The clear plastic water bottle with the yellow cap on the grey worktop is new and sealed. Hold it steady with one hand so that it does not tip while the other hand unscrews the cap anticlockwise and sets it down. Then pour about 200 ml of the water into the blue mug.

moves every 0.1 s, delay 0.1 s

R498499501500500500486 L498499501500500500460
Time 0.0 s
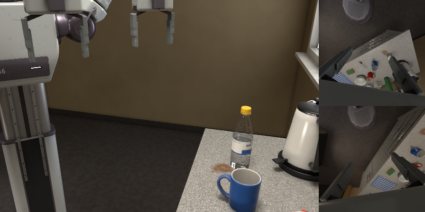C521 R444536412500600500588500547104e376453433 L495538469500600500588500547104e480458530

R500503502501502499500 L500500500500504500460
R504508505503504497500 L503502500500509500460
R510518509508509493500 L510506499500520500460
R518528514513515490500 L517511499500533500466
R524537517517520487500 L522514498500543500500
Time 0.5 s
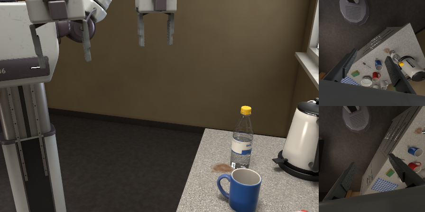C521 R447541415507600507592491539090e375454428 L498540469500600500596500528073e480459529

R529543521521523486500 L526516497500549499500e517511491
R531544523524524486500 L527516498500552499500e519513491
R531544524526524487500 L527517499500553499500e515510489
R530544525528523489500 L528517500500553499500e510506486
R529543524529521490500 L527516499499553500500e514510487
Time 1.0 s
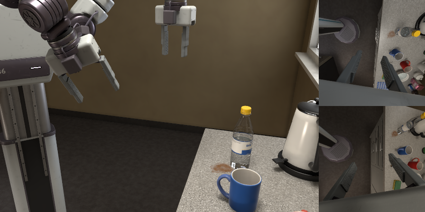C521 R461561424533588533594466496090e375475399 L511548467500600500587500451052e487463525

R530542522531519491500 L527515499499553500500e515512487
R530542522532519492500 L528517499500554499500
R530541521533517494500 L528517498500553499500
R528541521534514495500 L527516499500553499500e510508481
R526540519534512496500 L527516499500554499500e513512483
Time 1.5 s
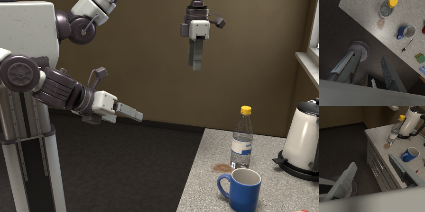C521 R479585436561553559578474443090e377516381 L527558466499600500503500400052e493467518

R524535518531510496500 L527516499499554499500
R518527514524507497500 L528517499499553499500
R511517510516504497500 L527516499500553499500
R505508505509502498500 L527516499500553499500
R501503502 L527516498500554499500
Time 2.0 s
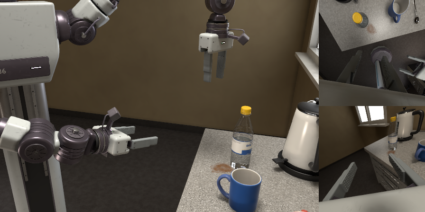C521 R489599443571523567569498428090e379554385 L541566465500600500427500432052e497471509

L527516498500554499500e511517475
L527516498500553500500
L527517499499553500500
L528516499499554499500
L526515499499551499500
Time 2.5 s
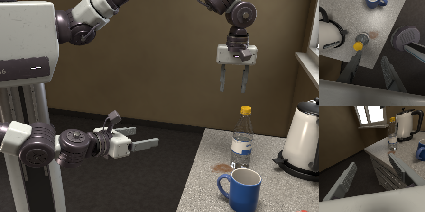C521 R490600443571521567568500427090e379557386 L557576464499600500405499530052e501478496

L523513498500546499500
L518511499500537499500
L511507499500525499500
L505503501500514499500
L501500501
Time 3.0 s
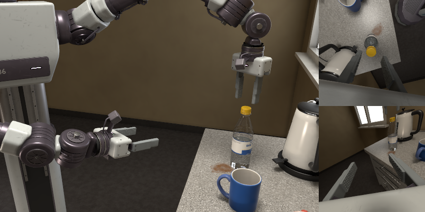C521 R490600443571521567568500427090e379557386 L567582463500600500440500580052e505487488

L499498501499501500500
hold
hold
hold
hold
R498499501 L496498501
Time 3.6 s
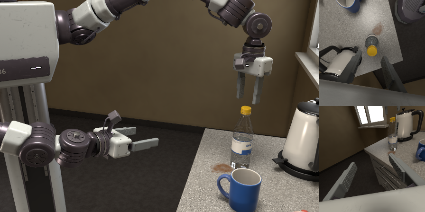C521 R490600443571521567569500427090e379557386 L568582463500600500444500583052e505487488

R497498501
L496498501
hold
hold
hold
L498501500
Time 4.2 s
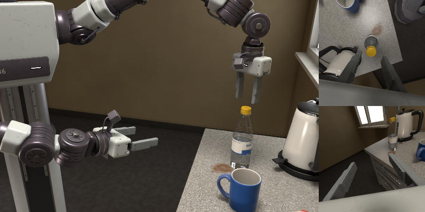C521 R489600443571521567568500427090e379557386 L568582463500600500444500583052e505487488

R498499501 L498504500
L498510501
L498514501
L497517500
L497516500500500500468
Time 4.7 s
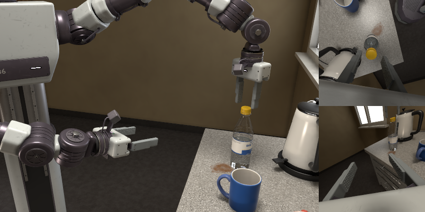C521 R489600443571521567569500427090e379557386 L568586463500600500444500583052e506489488

L497512500
L498507500
hold
hold
hold
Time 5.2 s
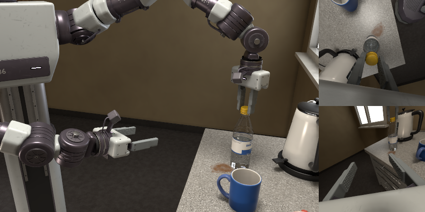C521 R489600443571521567569500427090e379557386 L567592463500600500444500583031e507492487

hold
hold
hold
hold
hold
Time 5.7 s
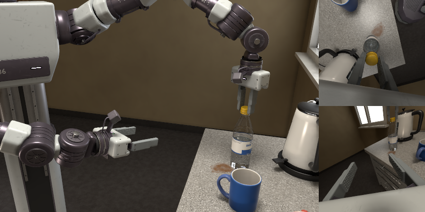C521 R489600443571521567569500427090e379557386 L567592463500600500444500583030e507492487

hold
L498495501
L497492501
L494487500500501499500
L490481500500502499500
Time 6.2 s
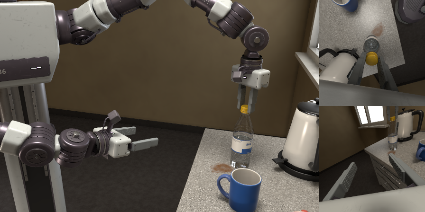C521 R489600443571521567569500427090e379557386 L567591463500600500444500583030e507491487

L482474499500505500500
L473470497500508501500
L463469495500511500500e482469504
L457469495500513500500e481469508
L453470494500515500500e480470512
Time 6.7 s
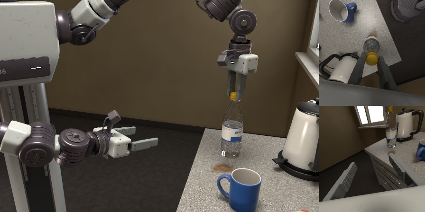C521 R489600443571521567569500427090e379557386 L555578461501600499456501590030e500478490

L452471494501516501500e482475515
L452474494501516501500e485480518
L451476494500516501500e486483519
L450480493500516500500e487486518
L448484493500516501500e491490517
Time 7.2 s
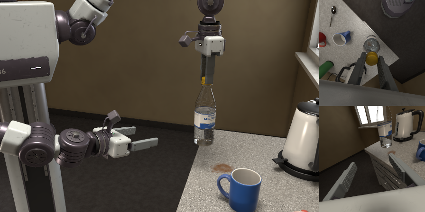C521 R489600443571521567569500427090e379557386 L532565458500600500482500598030e490464500

L446490492500517501500e499497516
L447495492500517501500e506504515
L453498494500515501500e509509511
R500499501 L461498495500512501500e510510507
R503499504 L471498496500509501500e508508502
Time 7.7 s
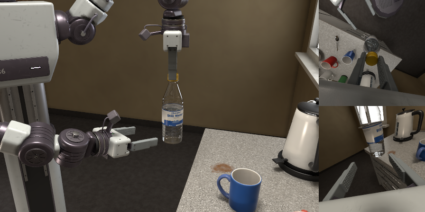C521 R489600443571521567569500427090e379557386 L507562454500600500511500599030e489462510

R507500508 L482499498500506500500e506505499
R514502515 L490499500
R521503522
R526504527
R527503527500500500494
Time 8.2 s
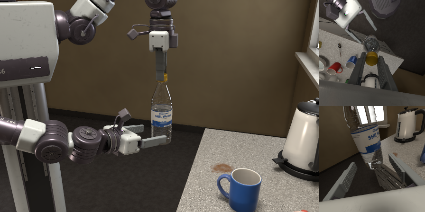C521 R497601450571521567569500427090e385559391 L501562454500600500518500598030e491464511

R523502523
R517502519500501500466
R510501512
R505500507
R501499503
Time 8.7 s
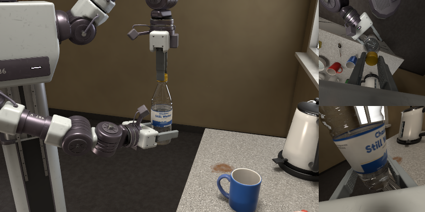C521 R507603460571521567568500427067e396562402 L501562454500600500518500598030e491464511

hold
hold
hold
L498498500
hold
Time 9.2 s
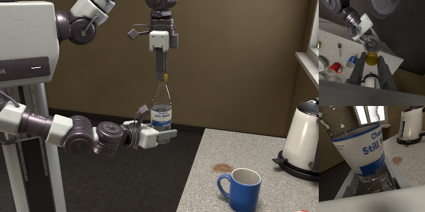C521 R508603460572521567568501427057e397562403 L501562454500600501518499598030e491464511

hold
L498498500499491500500e509509501
L498498500499480500500
L499499500499466500500e510511501
L499499501500456500500
